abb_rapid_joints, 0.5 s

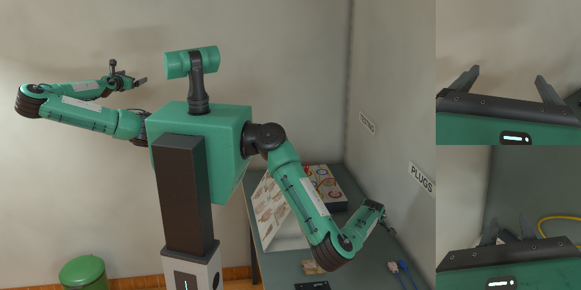R joints -49 36 35 114 60 -42 98, 330 -580 91, 65 0 -76, -69 42 -59, 40. L joints 54 137 -52 138 -26 -9 -51, 420 499 636, 100 -3 -7, -5 -97 -22, 110. Torso joints 761. Base. Camera -1217 -631 1165, 83 37 -42, 38 -92 -7
T_ROB_R: MoveAbsJ [-49.1,36.0,34.9,113.5,59.6,-41.7,98.4], vmax, fine, tool0;
T_ROB_R: g_MoveTo 39.7;
T_ROB_L: MoveAbsJ [54.4,136.9,-52.0,138.3,-25.6,-9.0,-51.0], vmax, fine, tool0;
T_ROB_L: g_MoveTo 110.0;
Set_torso [760.7];
Set_base [0.0,0.0,0.0];

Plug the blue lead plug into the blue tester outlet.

T_ROB_R: MoveAbsJ [-51.3,29.7,47.0,95.9,105.2,-52.8,83.8], vmax, fine, tool0;
T_ROB_L: MoveAbsJ [54.4,136.8,-52.1,138.4,-25.6,-9.1,-51.0], vmax, fine, tool0;
Set_base [0.2,0.0,0.0];
